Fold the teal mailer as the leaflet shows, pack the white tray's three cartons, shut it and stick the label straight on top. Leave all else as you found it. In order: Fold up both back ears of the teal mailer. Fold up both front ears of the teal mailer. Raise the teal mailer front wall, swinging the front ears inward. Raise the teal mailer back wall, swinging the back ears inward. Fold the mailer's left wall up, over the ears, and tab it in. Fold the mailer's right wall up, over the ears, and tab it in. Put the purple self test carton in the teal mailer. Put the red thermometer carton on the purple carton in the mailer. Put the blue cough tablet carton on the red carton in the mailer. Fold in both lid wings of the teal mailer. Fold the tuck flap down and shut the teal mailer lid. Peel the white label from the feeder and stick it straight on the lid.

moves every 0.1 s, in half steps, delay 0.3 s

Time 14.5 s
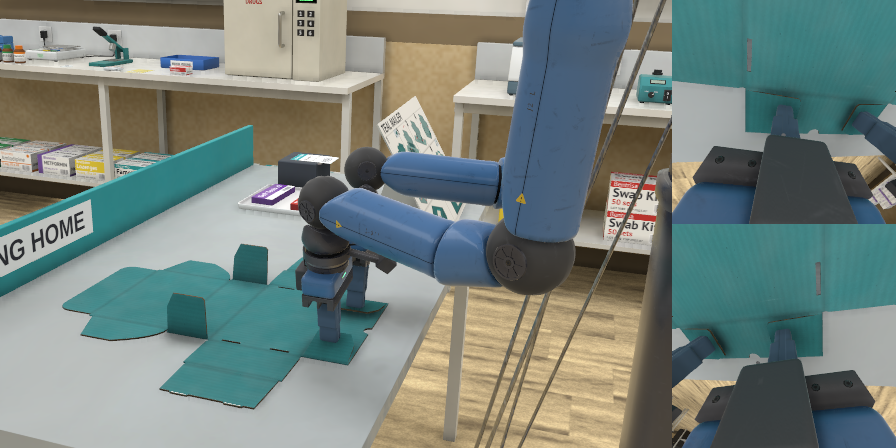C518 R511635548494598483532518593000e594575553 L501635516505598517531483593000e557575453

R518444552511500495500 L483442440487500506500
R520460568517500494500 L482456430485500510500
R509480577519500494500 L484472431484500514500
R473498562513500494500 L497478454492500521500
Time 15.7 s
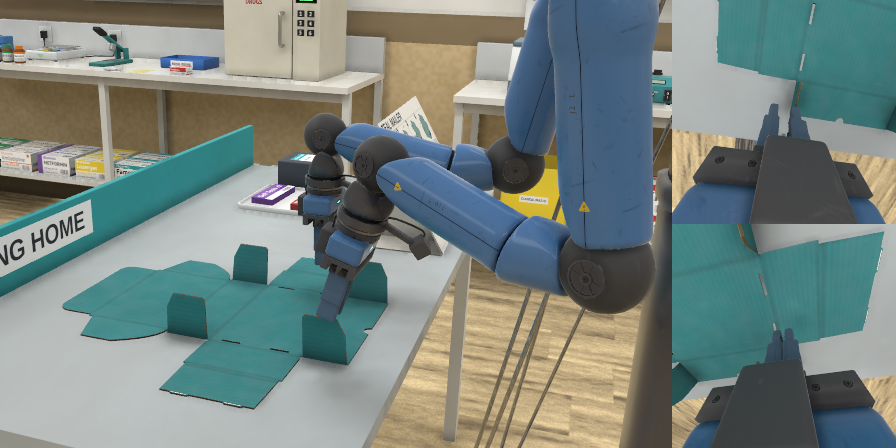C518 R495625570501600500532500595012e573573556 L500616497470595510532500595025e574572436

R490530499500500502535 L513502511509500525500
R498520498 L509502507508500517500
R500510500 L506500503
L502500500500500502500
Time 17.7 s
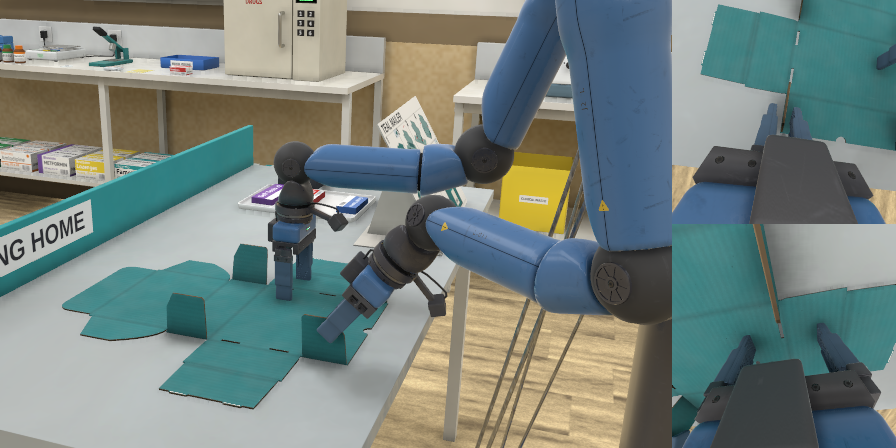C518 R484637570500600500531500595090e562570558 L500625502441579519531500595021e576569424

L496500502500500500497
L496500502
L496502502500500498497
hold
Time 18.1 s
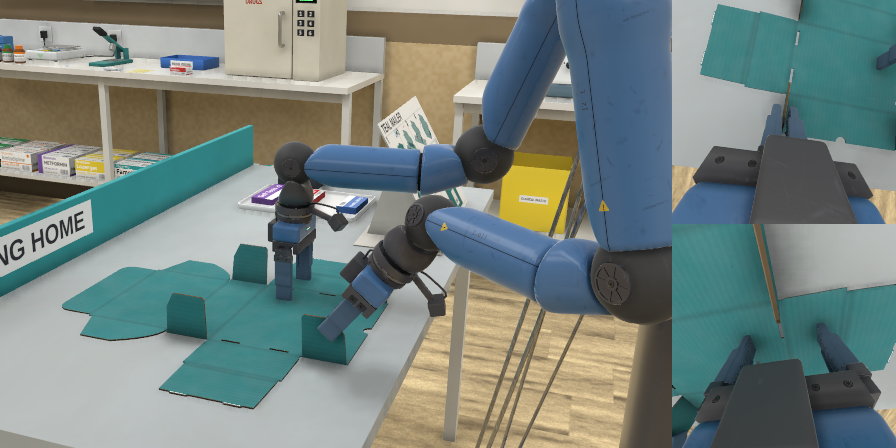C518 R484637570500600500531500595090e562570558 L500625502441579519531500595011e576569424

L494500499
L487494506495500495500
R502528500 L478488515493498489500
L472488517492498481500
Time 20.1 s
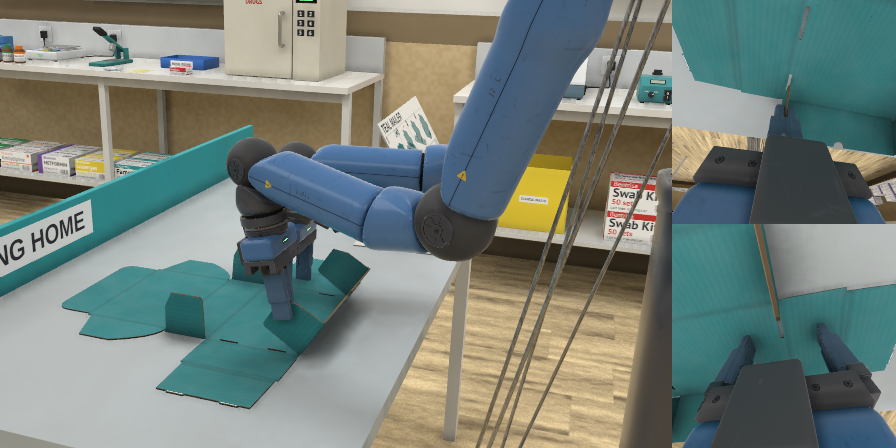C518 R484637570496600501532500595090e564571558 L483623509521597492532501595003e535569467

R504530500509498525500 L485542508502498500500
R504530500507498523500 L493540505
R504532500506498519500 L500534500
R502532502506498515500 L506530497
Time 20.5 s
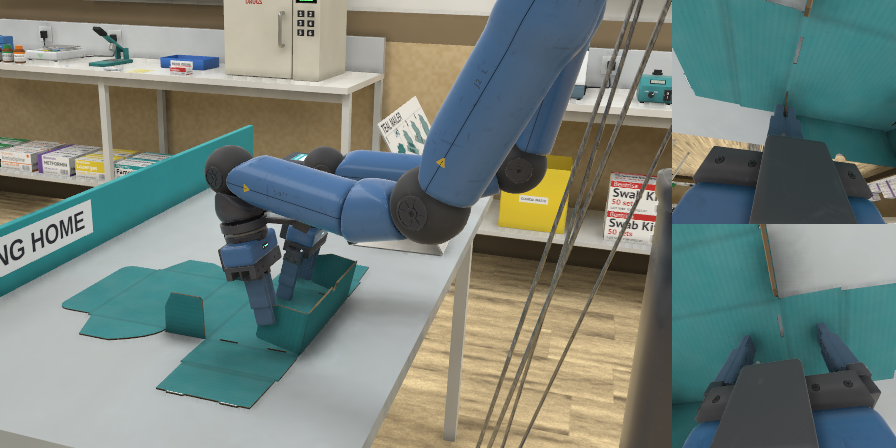C518 R484636570475597508532500595090e577573555 L477626511523597492531501595003e528566471

R502532502504498514500
hold
R502534502500500500500
hold
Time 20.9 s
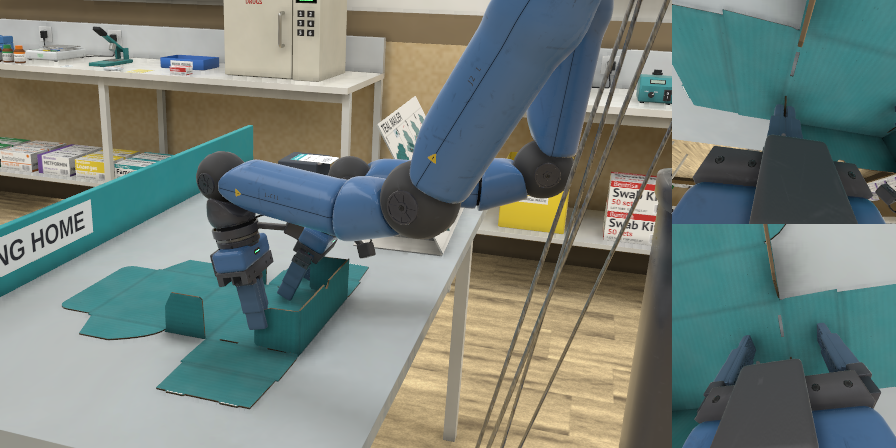C518 R484636570458590514531500595090e587575554 L474628512523597493531500595003e526565472

R502534502
L512522497498500498533
L515516494
L517510494
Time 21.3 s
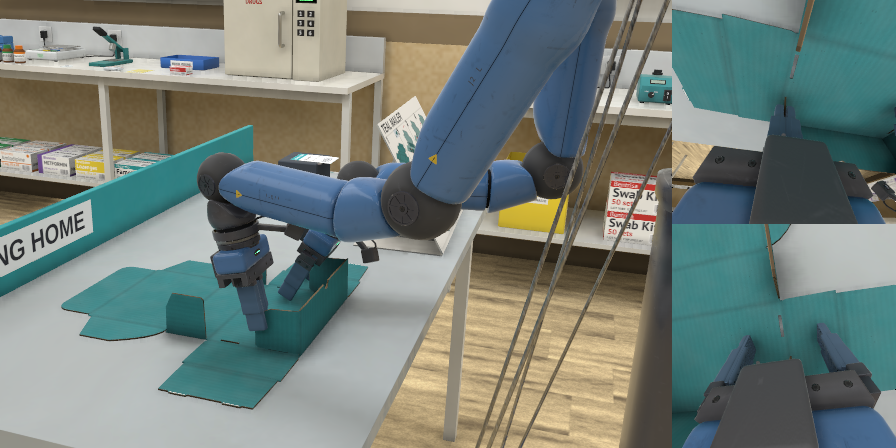C518 R484636570454587515530500595090e590575553 L474629512523597493531500595003e526565472

L516510496
L506510499500500500500
L475506509503500506500
L446500518503500510500
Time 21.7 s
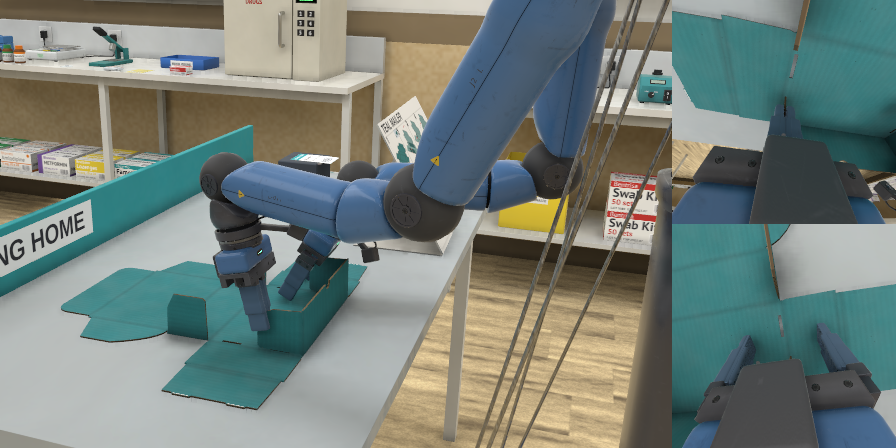C518 R484636570454588514529500596090e590575553 L476629511523597493531500595003e528566472

L425498527503500512500
L413498530504498514500
L409498533506498515500
L411498533506500517490
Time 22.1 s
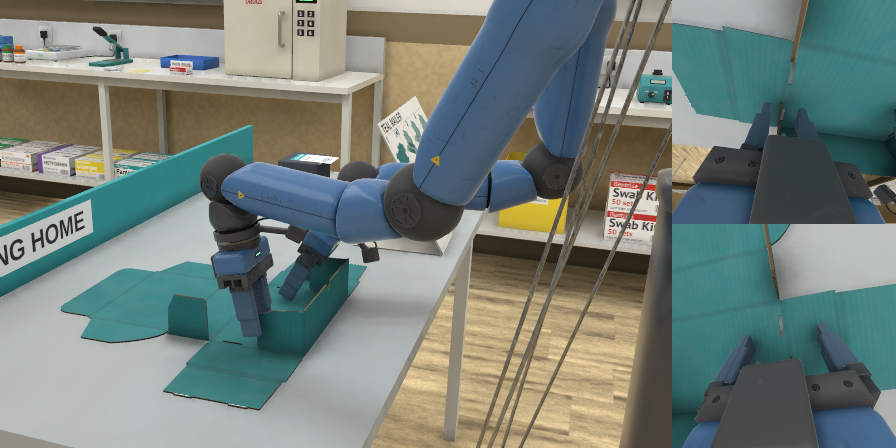C518 R484636570454587514529500596090e590575553 L472629512519598494531500595036e526565472

L421502527504500516500
L432504524503500512500
L442508521503500508500
L452510518503500506500
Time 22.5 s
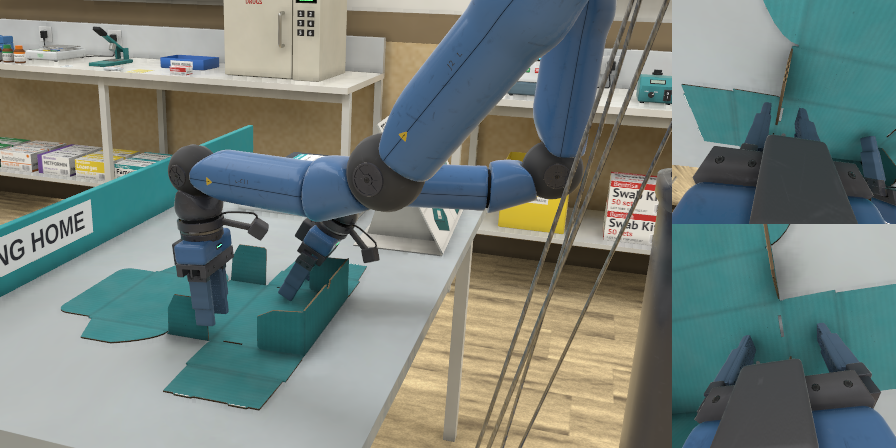C518 R484636570454588514529500596090e590575553 L453628519508600498530500595036e515557479

L471508509
hold
hold
hold
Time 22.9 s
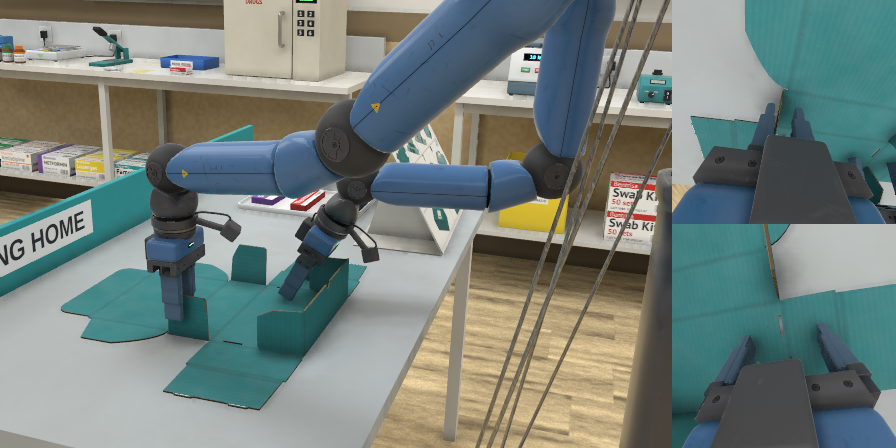C518 R484636570454588514529500596090e590575553 L441629523501600500530500595026e505548483

hold
L496506504
L495508505
L493508505
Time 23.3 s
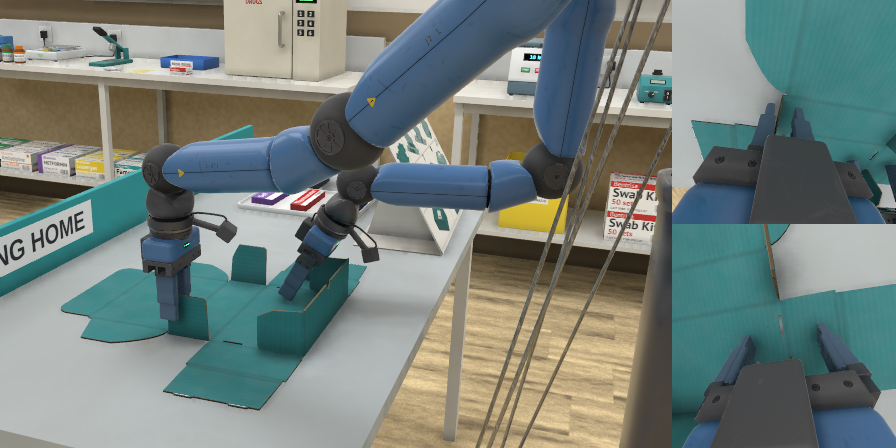C518 R484636570454588514529500596090e590575553 L440629523500600500530500595026e504547484

hold
hold
L494504503
hold
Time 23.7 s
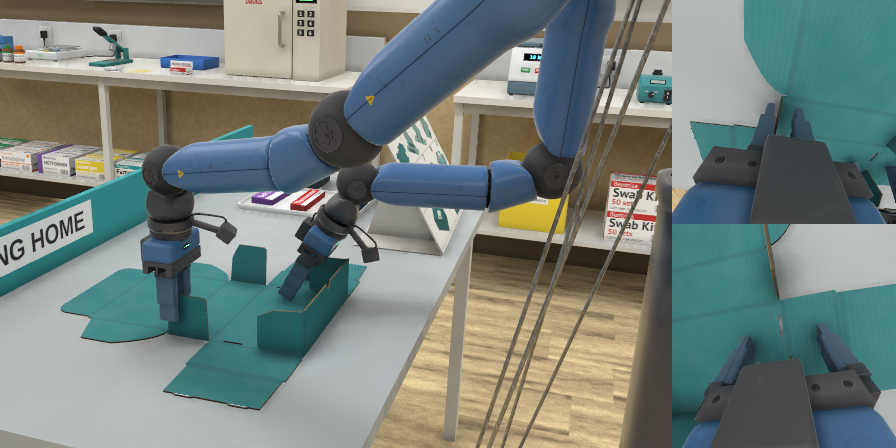C518 R484636570454588514529500596090e590575553 L440630523500600500530500595026e503547484

L494502503500500500495
L496504502
hold
L496504502498500500495
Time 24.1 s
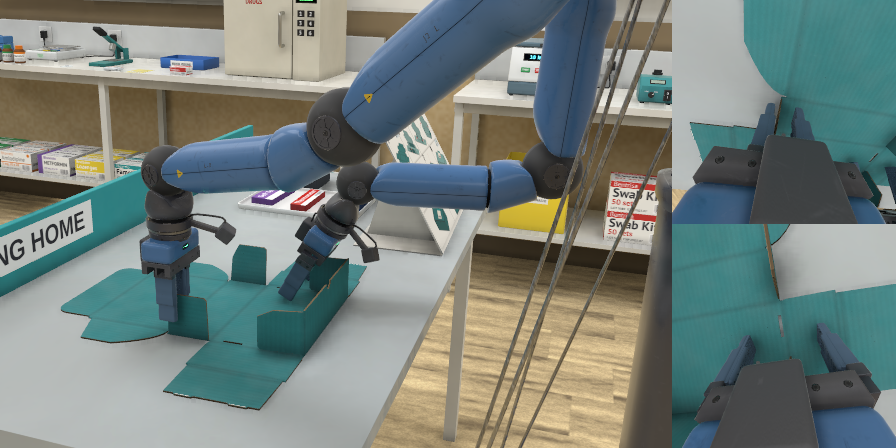C518 R484636570454588514529500596090e590575553 L439630524500600500530500595026e503546484

hold
L496504502500500498495
hold
L494504503500500500497
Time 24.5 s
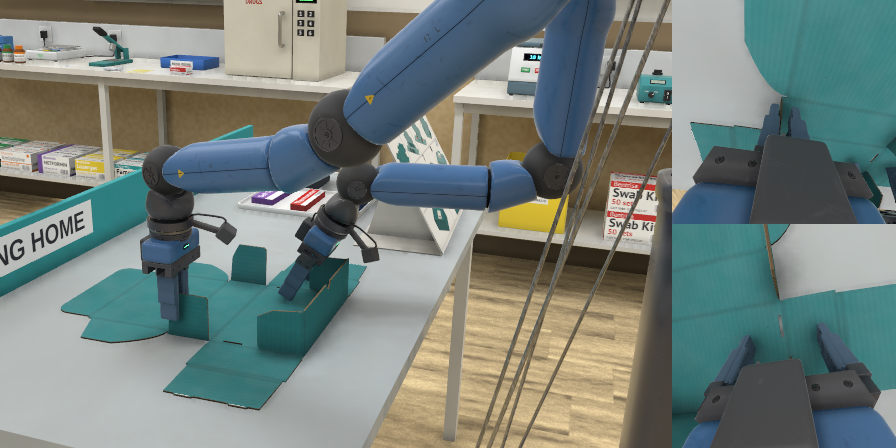C518 R484636570454588514529500596090e590575553 L439630524500600500530500595016e504547484

hold
L496504504500500500497
hold
L496504504
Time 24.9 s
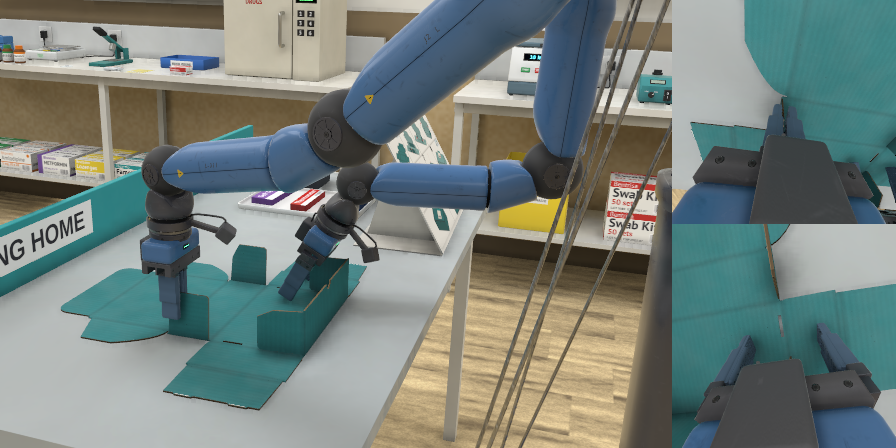C518 R484636570454588514529500596090e590575553 L439630523500600500530500595008e503546484

L500500502
L510490499
L519480494
L521478493502500500500
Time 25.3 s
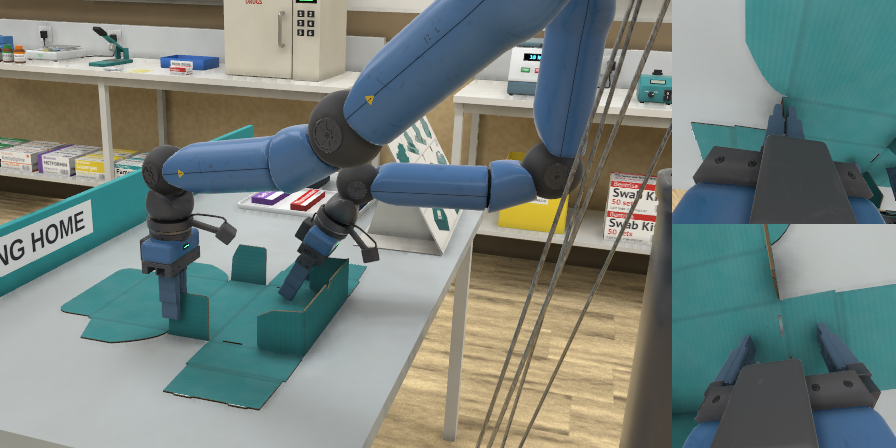C518 R484636570454588514529500596090e590575553 L439630523500600500530500595007e504547484

L522482495503500506500
L520488498504500514500
L516492498507500521500
L514492498509500529500
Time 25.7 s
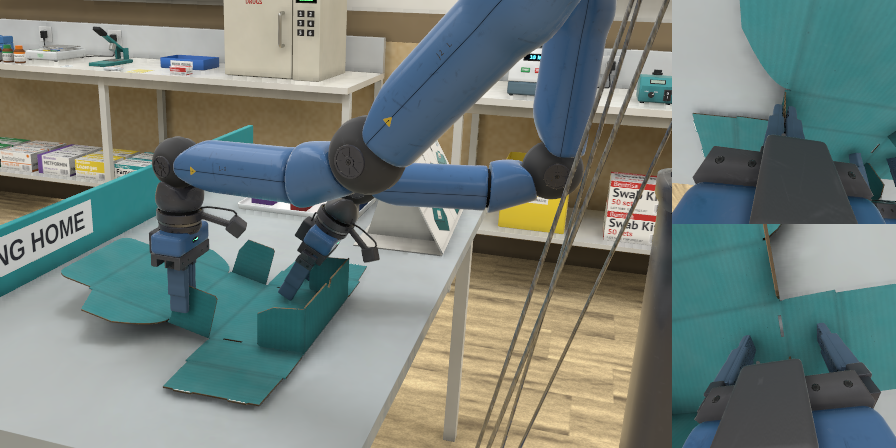C518 R484636570454588513529501596090e590575553 L444626521498600501531500595007e510554480

L514492498512500535500
L514494498512500535500
L512494499512500535500
L512496499512500535500
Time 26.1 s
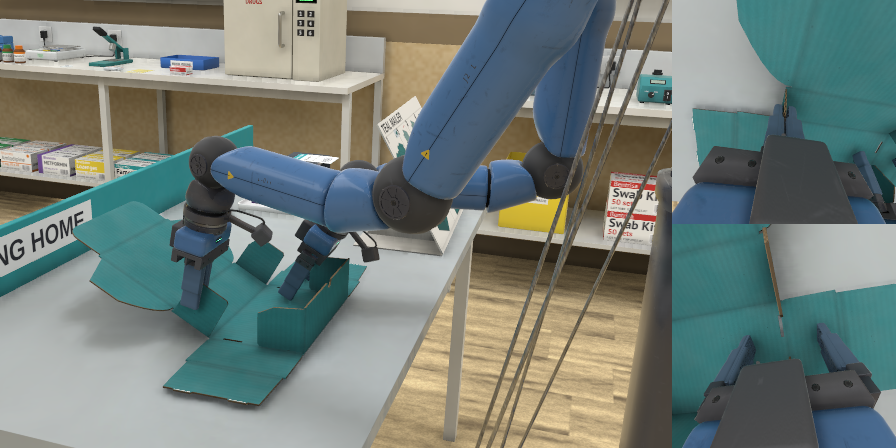C518 R484636570454588513529501596090e590575553 L447623520478597507530500595006e524564474

L516496498512500535500
R502534504500504496500 L518498498512500533500
L522500495509500529500
L528506495506502519500
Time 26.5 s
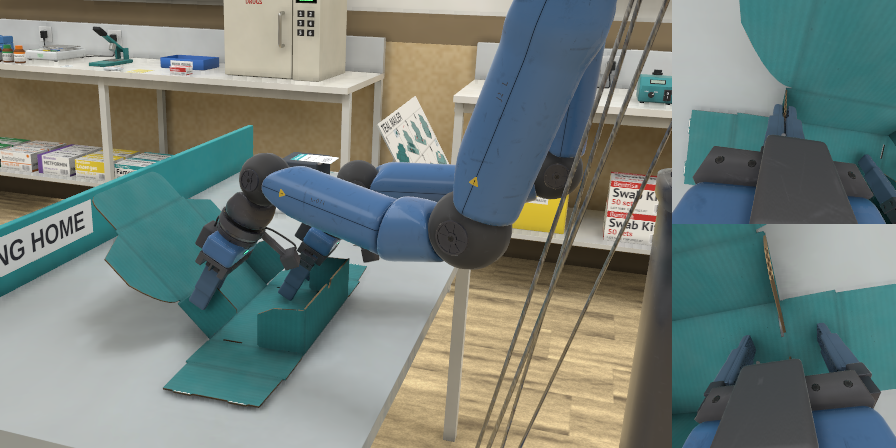C518 R484636570454588514529500596090e590575553 L451622519452586515530500595006e540571464

L533516492
L535526492500500496500
L535530492497500492500
L529534493497500490500
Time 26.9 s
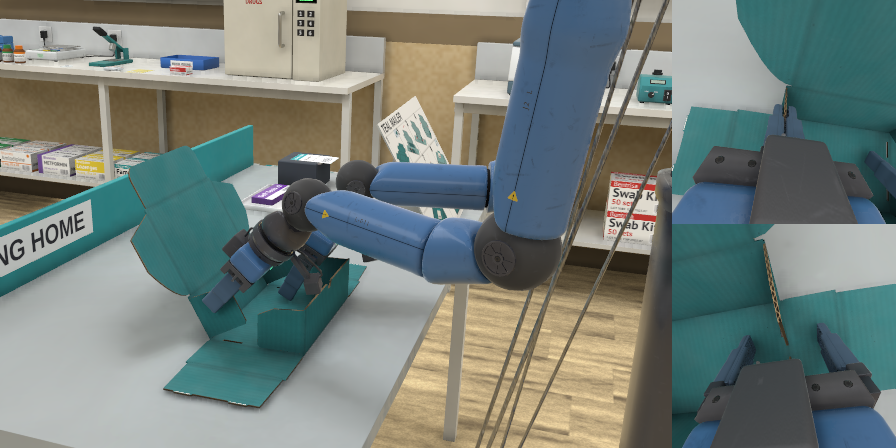C518 R484636570454588513529500596090e590575553 L456623517437575520531500595007e553574456

L522534495497502488500
L512526501
L504520504497502494500
hold
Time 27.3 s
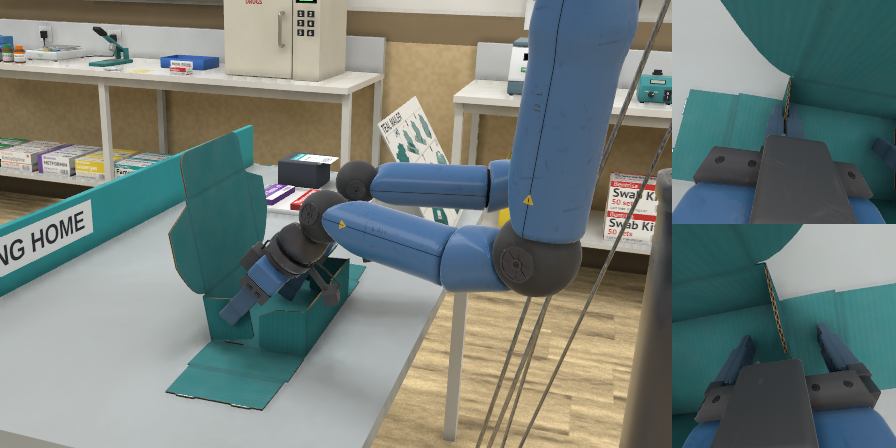C518 R484636570454588514529500596090e589575553 L462627515439577519530499596007e557575452

hold
R502528504500504498480 L496512504
R504522504500504500460
R504516504500504502460
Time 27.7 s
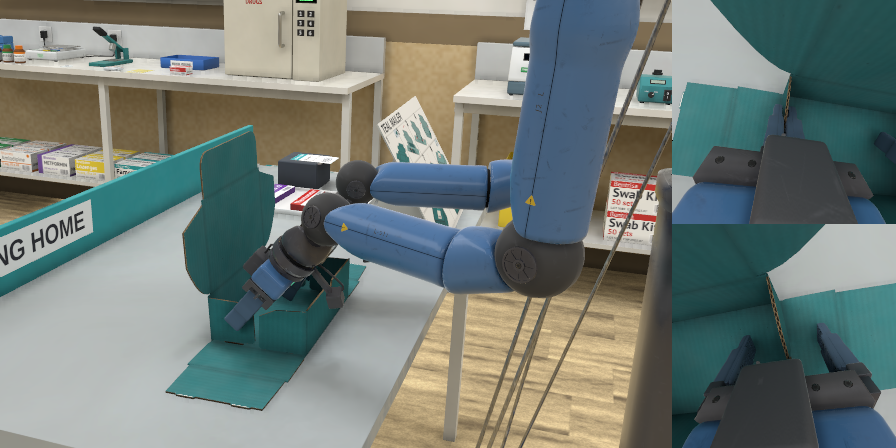C518 R484636570454588514529500596090e589575553 L464628515440578519530499595007e558575452

R504512502500504504460
R502510502500502504460
R502510500500502502460
R502510498500500502460
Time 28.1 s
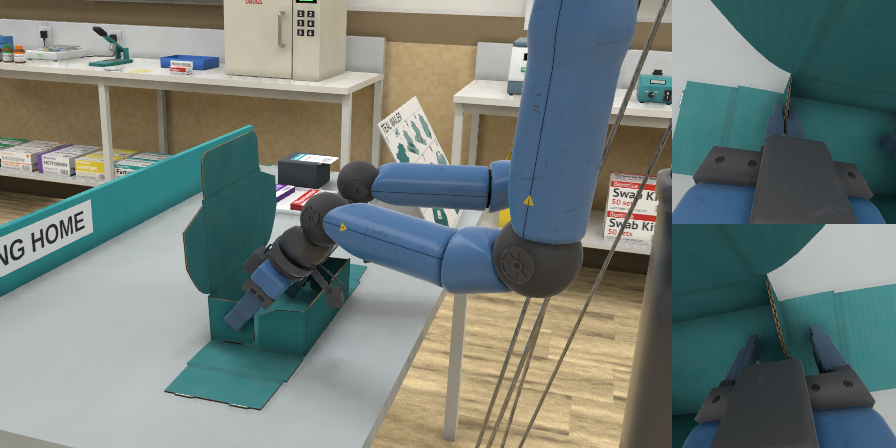C518 R484636570453587515530500595063e590575553 L464628515441578519530499595007e558575452

R502510500500500502473
hold
hold
hold
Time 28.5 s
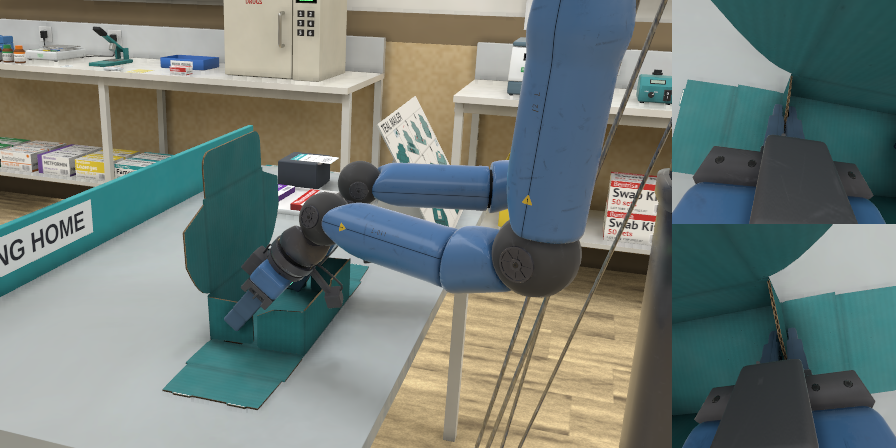C518 R484635570453587515530500595007e591575553 L464628515441578519530499595007e558575452

hold
R502512500
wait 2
R502506500 L496506502500500498525
R502504500 L496504502
R502502500
L498498500
L508470497
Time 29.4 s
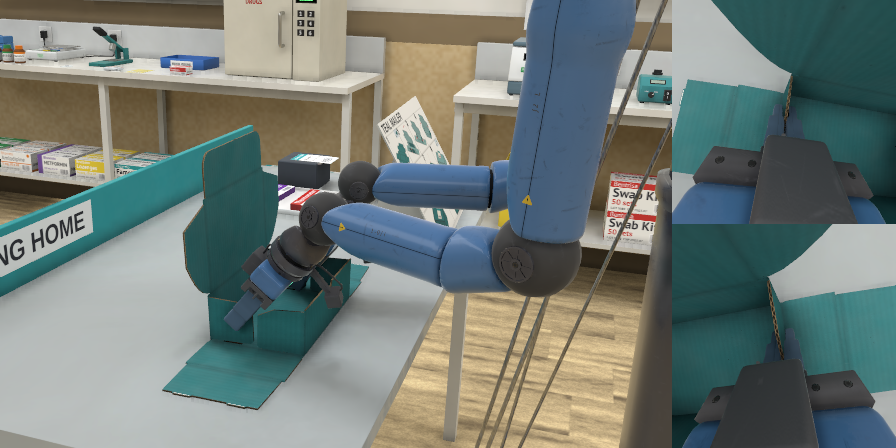C518 R485635570453587515531500595007e591575553 L464628515441579519530499595007e558575452

L517442492500500500468
L522428483502502496500
L523432469503502490500
L518456446504500479500
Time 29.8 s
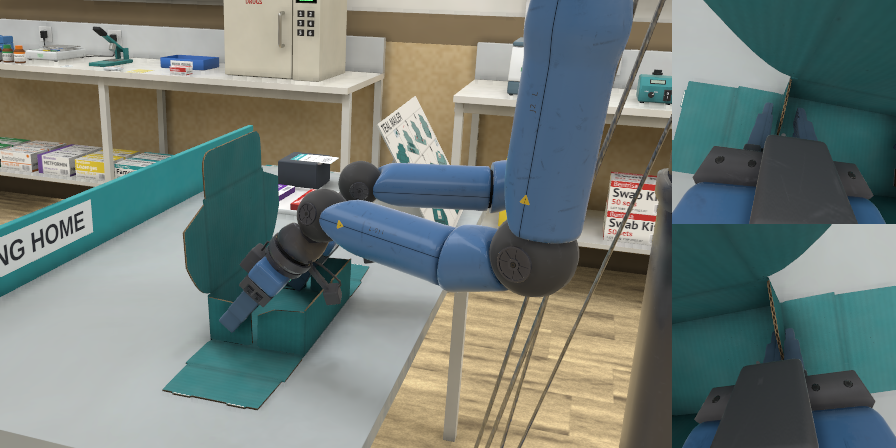C518 R485635570453587515531500595007e592575553 L464626515442579519530499595032e558575451

L512484428504500469500
L503500419508504467500
L494508414510504467500
R500502502498500502500 L480518412510504469500
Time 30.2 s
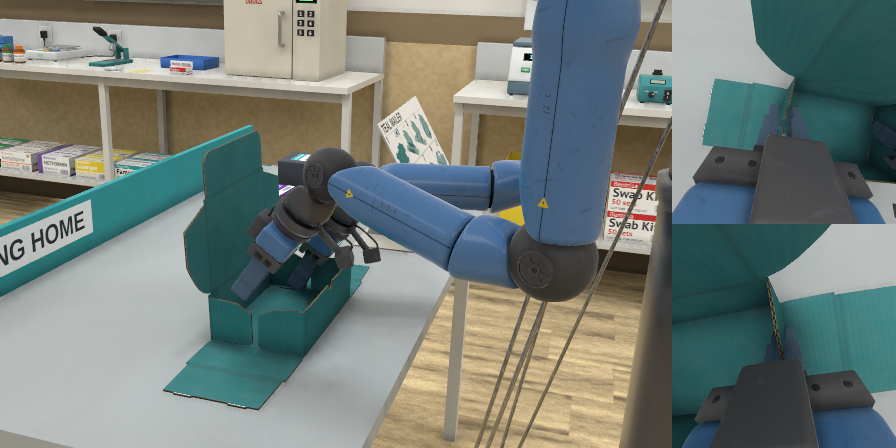C518 R485635570453587515531500595007e591575553 L468612508449583521531494595011e562575448

R498502502496500502500 L467526409513506470500
R498502500495500505500 L461530410513506470500
R498502500495500505500 L464534414513506470500
R500502502494500503500 L472548431509504477500
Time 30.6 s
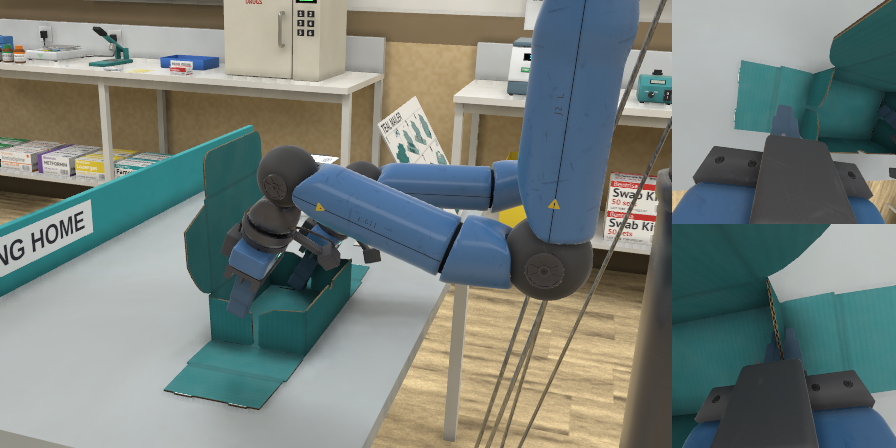C518 R485635570453587515531501595007e592575553 L467614489472591530531479593000e559575450

R500502502494500503500 L480562454504502485500
L492568481
R500502500496500502500 L500564498
L502540504
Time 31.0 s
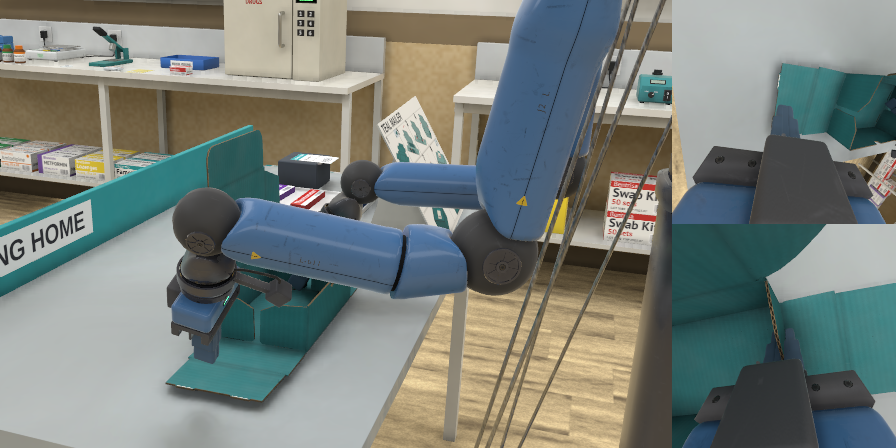C518 R485635570451587511531505595007e592575553 L460622471492591540529464589000e544573450

hold
L500500500500500500500
hold
L500500502
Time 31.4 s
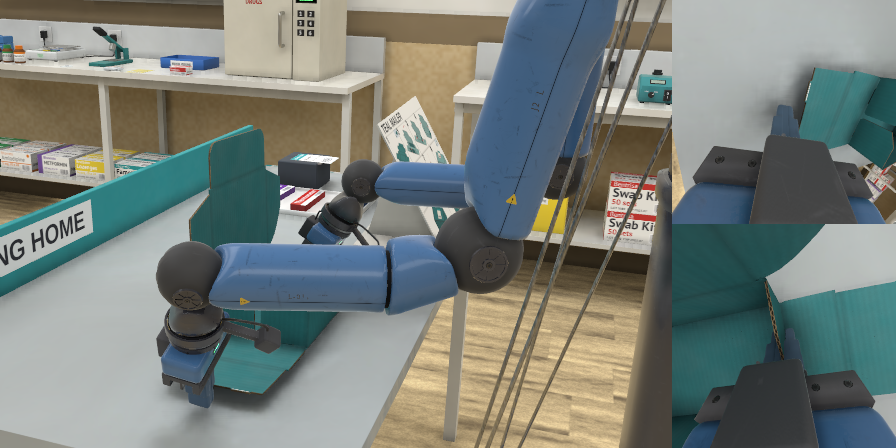C518 R485635570451587509531507595007e592575553 L459635469495591540528462588000e541573449

L504500518
L510498531
L512490535508500497500
L512484531515500494520
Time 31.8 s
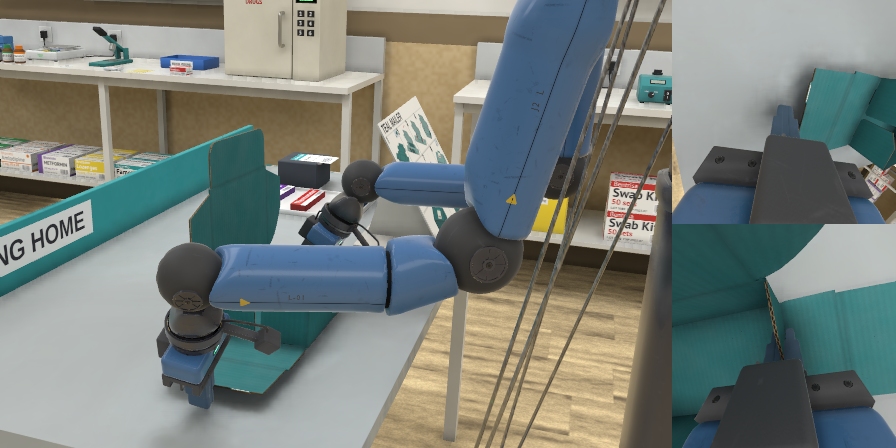C518 R485635570451587509531507595007e592575553 L459635469495591541528462588000e541573449

R498502498502500502500 L509478529525500493500
R498502496504498502500 L509472527533500490540
R498502496502498502500 L509472529535502488540
R498502496504498502500 L510474533533502488540
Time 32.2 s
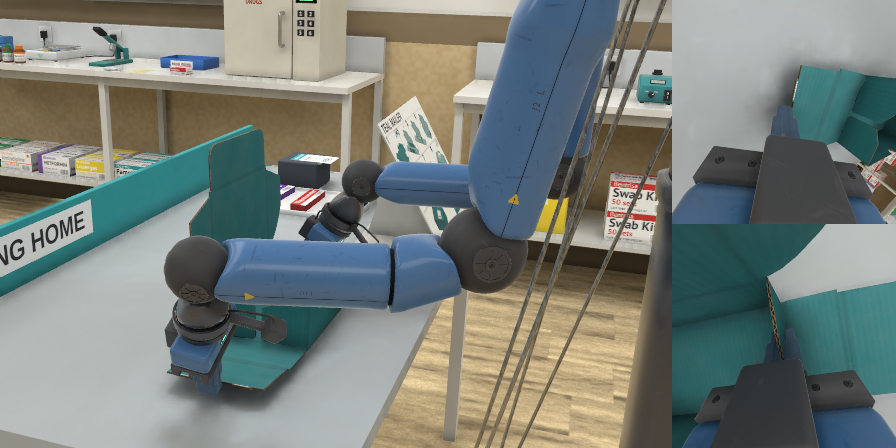C518 R485635571451587510531507595007e592575553 L461633475497589545527457586000e542573450

R498502496506498499500 L510474535521500493540
R498504498506500499500 L510474535508500497540
R498510498 L517476544502500500528
R498516498 L518482554
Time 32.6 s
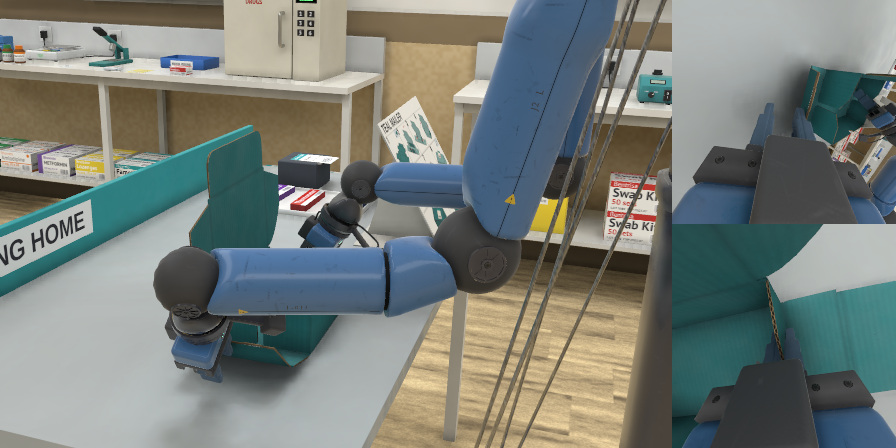C518 R485635570452587513531503595007e592575553 L463627481503576565523436573036e540573449

R500518500 L517482560
R500518500 L518484564
L520488566
L520494566
